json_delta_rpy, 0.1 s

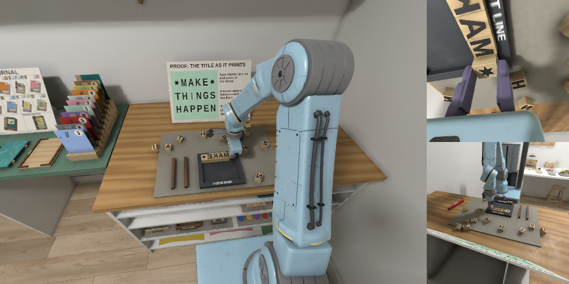R 502 40 56, 0 0 -100, 100 0 0, 29. Camera 20 175 620, 68 -8 -72, -12 -99 0

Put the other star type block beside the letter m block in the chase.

{"arm": {"position": {"x": 0.1, "y": -0.1, "z": -1.2}, "grip": 0.00}}
